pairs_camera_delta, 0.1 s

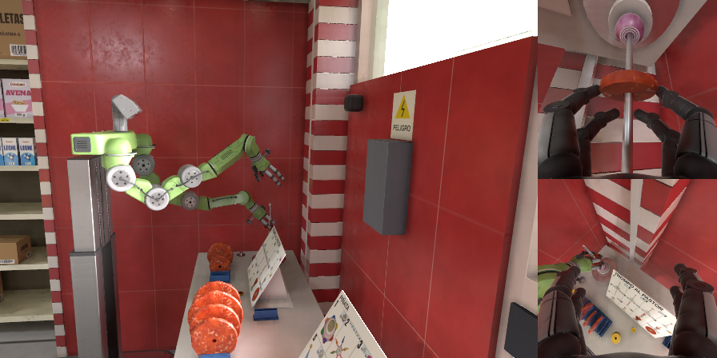R 7 1 1787, 44 68 59, 71 13 -69, 126, tips 18 -74 147, 18 74 147, -18 74 147, -18 -74 147. L 13 280 2105, 63 68 36, -36 -16 92, 74, tips 19 46 147, 18 -44 147, -18 -19 144, -18 18 143. Base. Camera 864, 1 -98 -17

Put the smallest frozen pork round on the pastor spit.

R: position x=+0 y=+0 z=+0 thumb thumb_x=+0 thumb_y=+0 thumb_z=+0 index index_x=+0 index_y=+0 index_z=+0 middle middle_x=+0 middle_y=+0 middle_z=+0 ring ring_x=+0 ring_y=+0 ring_z=+0 | L: position x=-1 y=+45 z=+8 rotation rx=+0.1 ry=+0.0 rz=-0.2 grip=-15 thumb thumb_x=+0 thumb_y=-13 thumb_z=-1 index index_x=-3 index_y=+21 index_z=-2 middle middle_x=+0 middle_y=+0 middle_z=+0 ring ring_x=+0 ring_y=+1 ring_z=+0 | base forward=+0 left=+0 turn_left=+0.0
